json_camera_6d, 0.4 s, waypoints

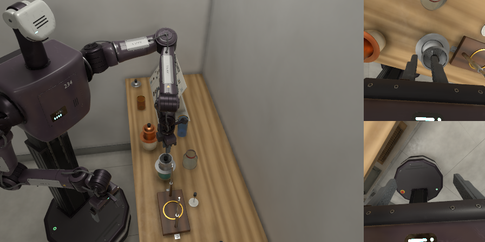R -310 360 1171, -7 69 72, -55 58 -61, 110. L -71 125 1308, -6 69 72, 41 67 -62, 26. Base. Camera 1211, 6 -69 -72
{"right": {"position": [-0.310, 0.360, 1.171], "rotation": [0.835, 0.433, -0.340, -0.546, 0.578, -0.606], "gripper": 0.110}, "left": {"position": [-0.071, 0.125, 1.308], "rotation": [0.909, -0.263, 0.324, 0.414, 0.671, -0.615], "gripper": 0.026}, "base": [0.000, 0.000, 0.000]}

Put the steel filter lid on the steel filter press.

{"right": {"position": [-0.309, 0.359, 1.171], "rotation": [0.835, 0.432, -0.341, -0.546, 0.578, -0.606], "gripper": 0.110}, "left": {"position": [-0.080, 0.035, 1.443], "rotation": [0.677, -0.533, 0.508, 0.735, 0.516, -0.439], "gripper": 0.036}, "base": [0.000, 0.000, -0.001]}
